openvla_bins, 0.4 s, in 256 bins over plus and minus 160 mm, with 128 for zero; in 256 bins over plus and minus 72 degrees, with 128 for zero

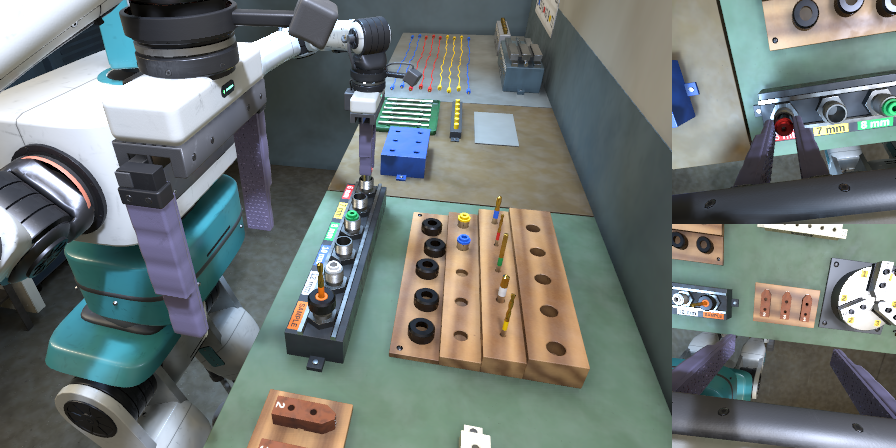R -91 32 403, 2 82 57, -25 56 -79, 128. L 65 -123 988, 2 82 57, -23 56 -80, 24. Base. Camera 581, -2 -82 -57

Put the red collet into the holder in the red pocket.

128 128 128 128 128 128 255 129 139 135 128 128 128 72 128 128 128
